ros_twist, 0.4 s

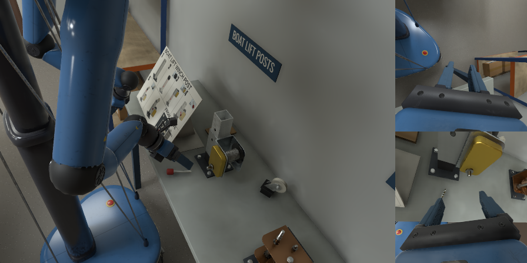R 273 -221 125, 60 -30 -74, 9 -90 43, 83. L 179 224 73, -24 47 -85, 40 84 35, 36. Base. Camera -94 -752 883, 45 57 -69, 83 -54 10

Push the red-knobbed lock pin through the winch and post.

right_twist: {linear: {x: 0.000, y: 0.000, z: 0.000}, angular: {x: 0.00, y: 0.00, z: 0.00}}
right_gripper: {position: 0.083}
left_twist: {linear: {x: 0.000, y: 0.000, z: 0.000}, angular: {x: 0.00, y: 0.00, z: 0.00}}
left_gripper: {position: 0.036}
cmd_vel: {linear: {x: -0.017, y: 0.036}, angular: {z: 0.177}}
